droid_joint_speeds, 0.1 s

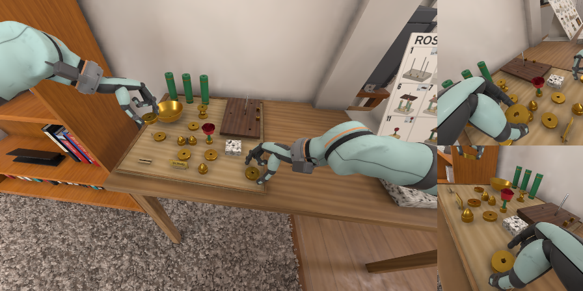R joints 84 76 -55 124 88 -54 77, 550 -91 25, -18 47 -87, 94 35 0, 32, tips 13 8 105, 13 70 106, 5 37 63. L joints 99 76 -56 89 138 -72 30, 641 171 129, -28 -42 -87, -83 55 0, 20, tips 13 -15 104, 12 -59 105, 6 -37 55. Torso joints 46. Base. Head 0 21. Camera 317 0 371, 68 0 -74, 0 -100 0

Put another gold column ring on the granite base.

[-0.01, -0.01, -0.01, -0.02, -0.01, 0.01, -0.02, 0.66, 0.000, 0.000, 0.000, 0.000, -0.011, 0.000, 0.000, 0.000, 0.000, 0.00, -0.01, 0.00, -0.01, 0.00, 0.00, 0.00, 0.93, 0.000, 0.000, 0.000, 0.000, 0.000, 0.000, 0.000, 0.000, 0.000, 0.000, 0.000, 0.000, 0.00, 0.00, 0.00]
